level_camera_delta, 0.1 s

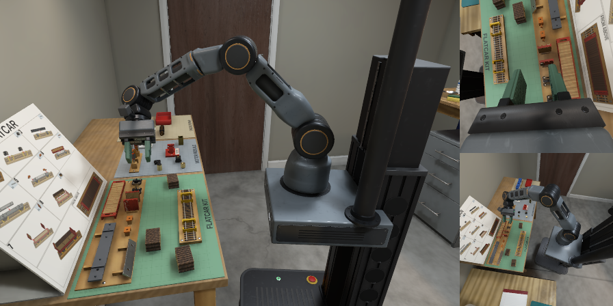R -253 356 737, 14 67 -72, -98 0 -19, 40. Base. Camera 477, 1 42 91, 100 -1 0

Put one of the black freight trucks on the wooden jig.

R486537488500500500500 B500500500
